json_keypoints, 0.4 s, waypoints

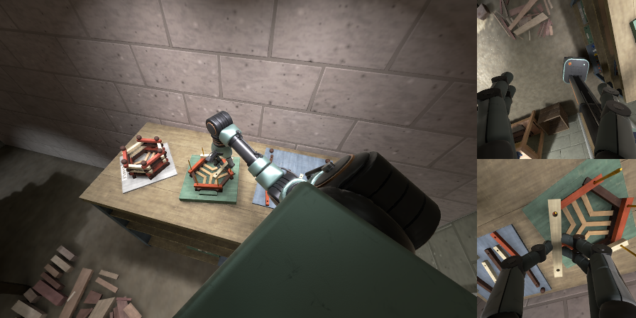R 503 -357 1040, 0 1 -100, 98 20 0, 9, tips 0 -13 144, 12 13 146, -12 13 146. L 380 353 1441, 0 0 -100, 0 -100 0, 126, tips 0 75 145, 12 -74 147, -12 -74 147. Base. Head -45 50. Camera 108 -54 1683, 45 -45 -77, -71 -71 0
{"right": {"points": [503.4, -357.3, 1160.3, 489.1, -359.6, 1040.3, 517.7, -353.7, 1040.3], "thumb": [0.0, -13.1, 144.5], "index": [11.5, 13.2, 145.6], "middle": [-11.5, 13.2, 146.2]}, "left": {"points": [380.4, 352.9, 1560.9, 380.2, 279.7, 1441.0, 380.2, 425.8, 1440.9], "thumb": [0.0, 75.1, 145.4], "index": [11.5, -74.1, 146.5], "middle": [-11.5, -74.1, 146.5]}, "base": [0.0, 0.0, 0.000], "head": [-0.784, 0.874]}

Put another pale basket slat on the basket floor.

{"right": {"points": [503.5, -357.7, 1152.9, 493.7, -359.2, 1032.9, 513.3, -355.1, 1032.9], "thumb": [0.0, 10.7, 131.6], "index": [11.5, -6.6, 135.8], "middle": [-11.5, -6.0, 137.8]}, "left": {"points": [379.9, 352.6, 1561.2, 379.5, 279.5, 1441.2, 379.5, 425.6, 1441.1]}, "base": [-0.1, 0.0, 0.000], "head": [-0.782, 0.873]}
